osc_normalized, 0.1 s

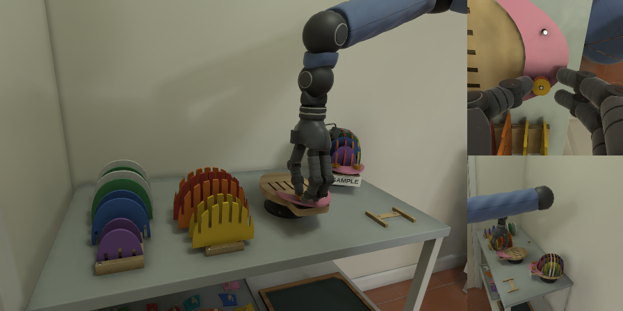R 563 76 920, -7 0 -100, -100 7 7, 28, tips 0 -27 177, 15 23 178, -15 24 178. Camera 59 504 1216, 86 -39 -32, -40 -92 5

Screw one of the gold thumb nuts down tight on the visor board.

[0.022, 0.007, -0.002, 0.015, -0.041, 0.300, 0.68, 0.000, 0.011, -0.001, 0.000, 0.000, 0.000, 0.000, 0.000, 0.000]
